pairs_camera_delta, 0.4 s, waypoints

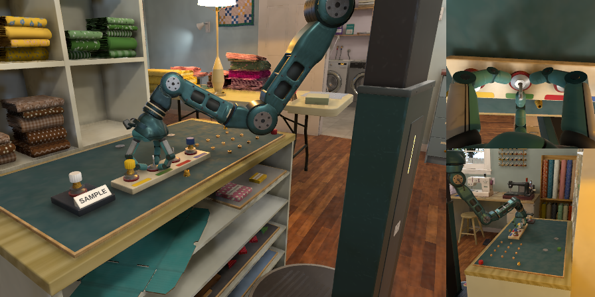R -198 57 886, 1 95 32, 88 -16 45, 35, tips 0 -26 136, 22 13 136, -22 13 136. Base. Camera 1145, -1 -95 -32

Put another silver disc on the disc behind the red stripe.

position x=-5 y=-27 z=-3 rotation rx=+0.1 ry=+0.6 rz=+0.7 grip=+27 thumb thumb_x=+0 thumb_y=-13 thumb_z=+11 index index_x=+14 index_y=+8 index_z=+13 middle middle_x=-14 middle_y=+8 middle_z=+13 | base forward=+0 left=+0 turn_left=+0.0
